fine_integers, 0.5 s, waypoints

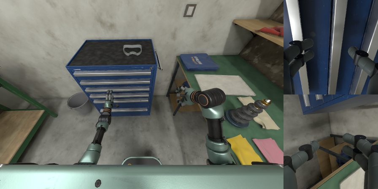R 499 -238 902, 63 16 -76, 78 -7 63, 40, tips 0 -29 145, 12 28 147, -12 28 147. L 634 262 746, 100 1 -2, -2 0 -100, 60, tips 0 40 146, 12 -38 147, -12 -38 147. Base. Head 0 52. Camera 128 0 1386, 62 0 -78, 0 -100 0
49937,-23796,90241,18894,18683,8424,4006,0,-2903,14542,1151,2819,14659,-1151,2808,14652,63388,26224,74625,-12286,12117,-11919,6016,0,3959,14567,1152,-3765,14671,-1151,-3767,14687,0,0,0,9,9004

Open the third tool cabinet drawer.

49898,-23792,90258,18891,18682,8429,4069,0,-2928,14545,1151,2830,14653,-1152,2855,14664,64254,25935,72993,-12272,11849,-11810,6057,0,4016,14568,1151,-3794,14675,-1152,-3798,14690,3,0,3,13,9004
